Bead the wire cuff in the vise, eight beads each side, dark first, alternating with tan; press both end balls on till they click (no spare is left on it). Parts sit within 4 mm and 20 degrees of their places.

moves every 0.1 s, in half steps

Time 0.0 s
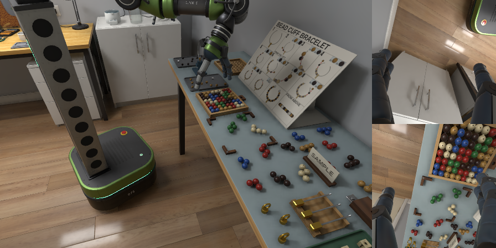C539 R525588424500600500579501561126t500425646i512574647m488574647e455524457 L463588631500600500420500439126t500575645i512426647m488426647e412501592

R497498500 L497498500
hold
hold
hold
L496498499
hold
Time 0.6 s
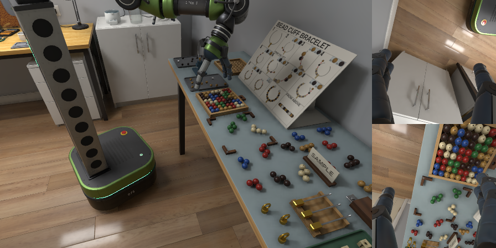C539 R525588424499600500579501561126t500425646i512574647m488574647e455524457 L463588631500600500420500439126t500575645i512426647m488426647e412501593

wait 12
Rt500501500i500499500m500499500 L497498500t500499500i500501500m500501500
R496498501500498500500t500509500i500491500m500491500 L499498501501502499500t500491500i500509500m500509500
R494500503501494499500t500512500i500488500m500488500 L501500504503504497500t500488500i500512500m500512500
R492502508501488499500t500511500i500489500m500489500 L506502508506508492500t500489500i500511500m500511500
R489504511501480496500t500510499i500490499m500490499 L511504514508514489500t500489500i500511500m500511500
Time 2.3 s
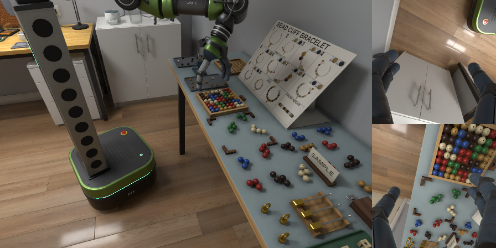C539 R524588424500600500578500563108t500436646i512562647m488562647e454524457 L464588631501600501419502441109t500564646i512438647m488438647e412502592

R483506517503472494500t500511500i500489500m500489500 L517504520513520484500t500489500i500511500m500511500
R480506520503466494500t500511500i500489500m500489500 L524504524518526482500t500489500i500511500m500511500
R477506525504458493500t500512500i500488500m500488500 L525506525521532479500t500489500i500511500m500511500
R476504530504454493500t500511497i500489496m500489496 L528504525523538480500t500489497i500511496m500511496
R473502533504450493500t500511493i500489492m500489492 L527502521523542483500t500489493i500511492m500511492
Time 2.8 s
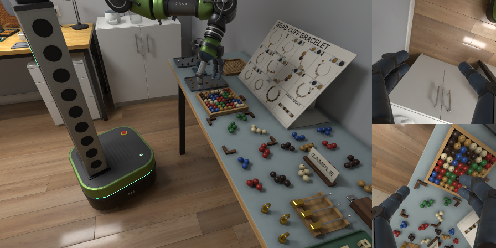C539 R521590429503600503560496580075t500453645i512545646m488545646e446527460 L469589636515598511411518458076t500548645i512454646m488454646e409506589

R473500535504450493500t500513486i500487485m500487485 L525498514521546487500t500488487i500513486m500513486
R473494538506450494500t500512486i500488487m500488487 L521494507520548492500t500488486i500512487m500512487
R473488544506448494500t500511491i500489492m500489492 L517490500517548494500t500489490i500511491m500511491
R473482547506448494500t500510496i500490497m500490497 L513486493516548499500t500489495i500510496m500510496
R475478548506448494500t500510499i500489499m500489499 L508484486513550501500t500490498i500511499m500511499
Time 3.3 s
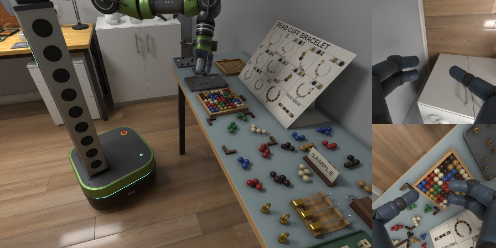C539 R516589437505600508528491596039t500471630i512527631m488527631e433529463 L474588638525595517404527491040t500529630i512473631m488473631e406510583

R475472551506450497500t500513499i500488499m500488499 L507480482511550506500t500488500i500512500m500512500
R475470551506450497500t500503498i500498499m500498499 L504480479510550507500t500497500i500501500m500501500
R475468554506448497500t500509496i500494498m500494498 L501478476508550508500t500492496i500505498m500505498
R475468554506448497500t500503500i500498500m500498500 L500480475507552507500t500495500i500505500m500505500
R476466552506448497500t500508497i500494498m500494498 L499478473506552508500t500493497i500506498m500506498
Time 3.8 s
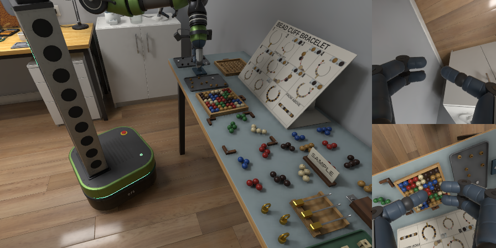C539 R511583448503599513492487599016t500484627i512517629m488517629e422529465 L475584634527595514406522527018t500517627i512483630m488483630e403514578

R475466551506450497500t500500502i500499501m500499501 L499480470506552508500t500500502i500501501m500501501
R476468552507450496500t500503499i500497499m500497499 L500478472506550508500t500497499i500503499m500503499
R476468552507450496500t500508496i500494498m500494498 L499480470504550510500t500492496i500507498m500507498
R476470552506448497500t500501500i500499500m500499500 L500480472503550508500t500499500i500501500m500501500
R476468552506448497500t500503499i500497499m500497499 L500484472504552507500t500496499i500503499m500503499
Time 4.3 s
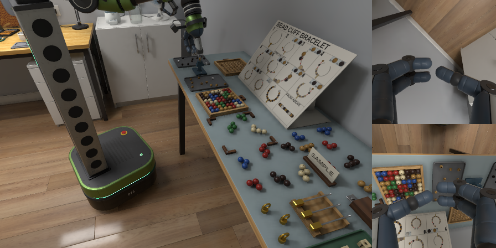C539 R507577458499598518458484589004t500490625i512511628m488511628e414528464 L476581628524597507421515560004t500510626i512489629m488489629e399517573

R476470552506448497500t500494504i500503502m500503502 L500486472504552507500t500505504i500497502m500497502
R476468552507448496500 L501486473504552507500
R475470551506450497500 L501488473504552507500
R476470552506450497500i500501501m500501501 L504490476504550504500
R476470552506450497500 L504494476504550504500
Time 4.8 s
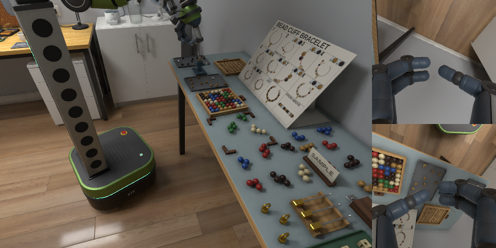C539 R502571469494598520429482568012t500485629i512514630m488514630e408527463 L476578622521598502447510584012t500515630i512486630m488486630e395520569

R476468552506448497500 L506498477506552503500
R476468552506448497500 L508498477506552503500
R476470552506450497500 L507500479506552503500
R477472551507452499500 L507502479506552503500
R479474547507456499500 L507502479506552503500
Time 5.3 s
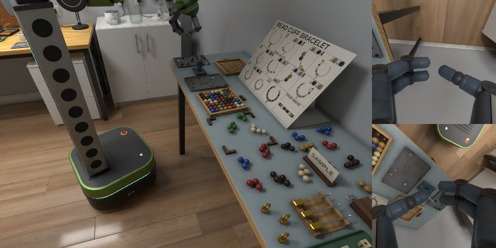C539 R498565480489597520409482538012t500484629i512514630m488514630e405526461 L478578618518598498481506598012t500515630i512486630m488486630e392522567

R482476541507462499500 L507504479506552503500
R483478534506468497500 L506502477506550503500
R486482528504474499500 L503500477506550503500
R489486523504478499500 L500498475503552503500
R492490517503484500500 L497496472504552504500
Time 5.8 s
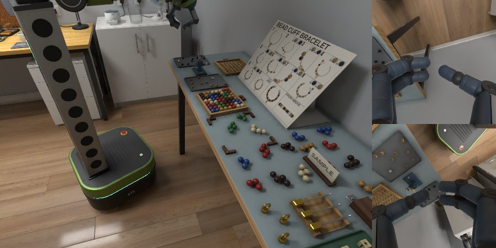C539 R495561487485597520403482516012t500484629i512514630m488514630e405526459 L479579613514599496516502599012t500515630i512486630m488486630e389523565

R494494511503490500500 L496494470503550506500
L493492470503548506500
L490492470500544506500
R497498500 L490492473501538504500
L492492477500534503500
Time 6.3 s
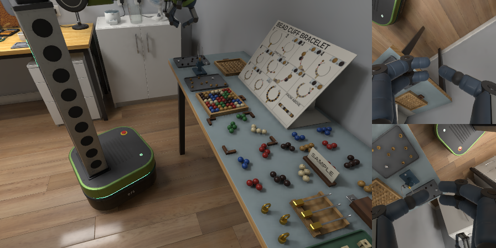C539 R494560489484597520402482512012t500484629i512514630m488514630e405526459 L478578608508599493547502588012t500515630i512486630m488486630e385525563

L493492482500528503500
L492494486499522504500
L493494490500516503500
L494496492499510501500
hold
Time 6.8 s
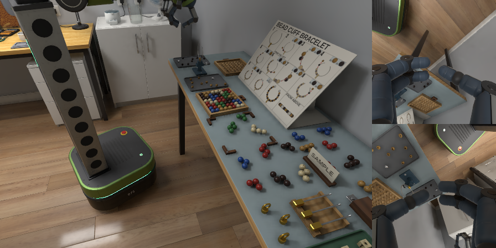C539 R494560489484597520402482512012t500484629i512514630m488514630e405526459 L477577605505600492560503580012t500515630i512486630m488486630e383525562

hold
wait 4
R496498499 L497498500
hold
hold
hold
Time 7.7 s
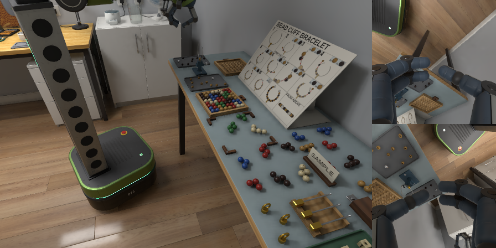C539 R494560489484597520402482512012t500484629i512514630m488514630e405526459 L477576604505600492561504579012t500515630i512486630m488486630e383525562

hold
B500498496
R499498499 B501494484
B502487468
B503480452
B504475440
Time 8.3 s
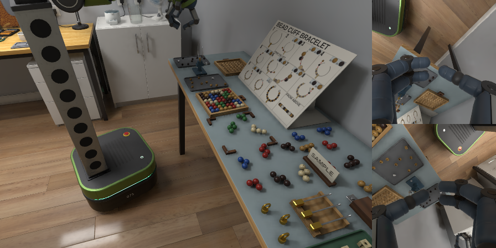C539 R495559476486597521404482520012t500484629i512514630m488514630e405526453 L488577594505599491567504574012t500515630i512486630m488486630e392525558

B504472432
B504471429
B503472432
B503476439
B502481452
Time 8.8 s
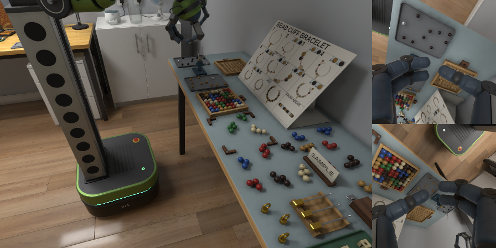C539 R498560436491597525411481542012t500484629i512514630m488514630e403526437 L518576552502600491583504556012t500515630i512486630m488486630e416525542

B502487467
B501494485
hold
hold
L497498503
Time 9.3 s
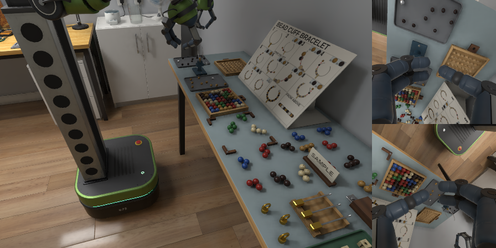C539 R496560428493597525414482547012t500484629i512514630m488514630e402526433 L523576542501600490586504551012t500515630i512486630m488486630e421525537

hold
hold
hold
hold
hold
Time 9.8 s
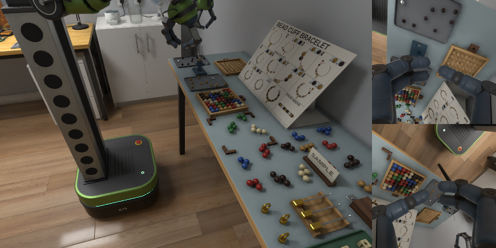C539 R496560427493597525414482547012t500484629i512514630m488514630e402526434 L523576541501600491586504551012t500515630i512486630m488486630e421525537

hold
R499502501 L499502501
R497512500e501514499 L497512500e500514500
R497530500e501532499 L499528499e500530500
R497548500e500548500 L497548500e500548500
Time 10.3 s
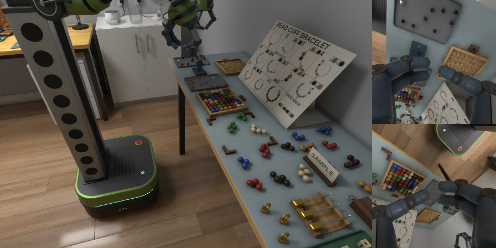C539 R496562428493597525414482547012t500484629i512514630m488514630e402528434 L523578542502600490586504551012t500515630i512486630m488486630e421527537

R497562500e497554500 L497562500e500554500
R497564500e497556500 L499566501e500556500
R497564500e499556501 L497564500e500556500
R497560500e500556500 L497558500e500556500
R497556500e501556499 L497554500e500556500
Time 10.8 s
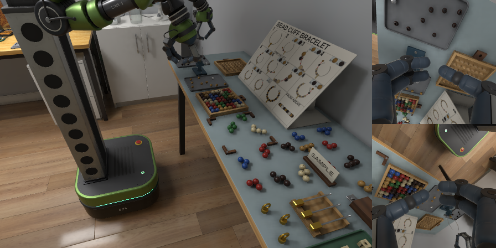C539 R496575428493597525414482547012t500484629i512514630m488514630e402539434 L523591542501600490586504551012t500515630i512486630m488486630e421538537

R497552500e501556499 L497552500e503556500
R497550500e503556500 L500550500e503556500
R499544501e504558499 L500542500e503556500
R499530501e506544500 L500528500e503542500
hold
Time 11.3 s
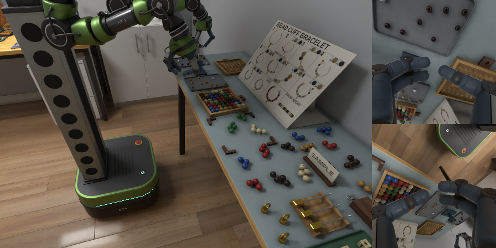C539 R496584428493597525414482547012t500484629i512514630m488514630e402550434 L523601542501600490586504551012t500515630i512486630m488486630e421549537

R499502499
L497500500
hold
hold
L496506501
L496514501
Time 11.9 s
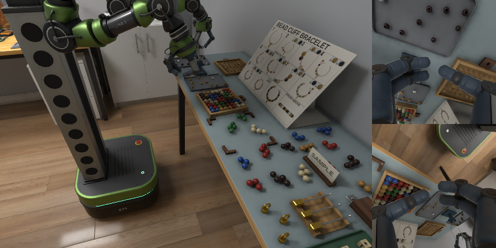C539 R496585427493597525414482547012t500484629i512514630m488514630e402551434 L523602542502600490586504551012t500515630i512486630m488486630e421550537

L492530503
L489544503
L484558504
L484564504
L487560504
